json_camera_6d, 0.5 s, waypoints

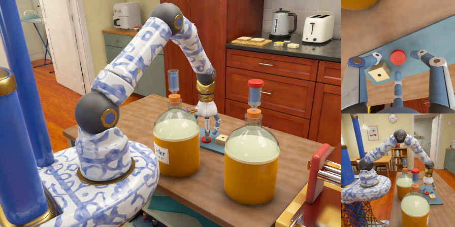R 145 83 1264, 5 91 40, 3 -41 91, 63, tips 0 -39 147, 34 20 147, -34 20 147. Base. Camera 1467, -6 -91 -41
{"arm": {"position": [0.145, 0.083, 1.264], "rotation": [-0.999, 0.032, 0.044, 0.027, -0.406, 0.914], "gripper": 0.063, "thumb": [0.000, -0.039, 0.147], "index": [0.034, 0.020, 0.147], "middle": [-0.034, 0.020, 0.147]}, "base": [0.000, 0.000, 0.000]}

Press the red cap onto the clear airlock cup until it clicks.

{"arm": {"position": [0.146, 0.100, 1.271], "rotation": [-0.999, 0.035, 0.039, 0.021, -0.405, 0.914], "gripper": 0.044, "thumb": [0.000, -0.030, 0.147], "index": [0.025, 0.015, 0.147], "middle": [-0.025, 0.015, 0.147]}, "base": [0.000, 0.000, 0.000]}
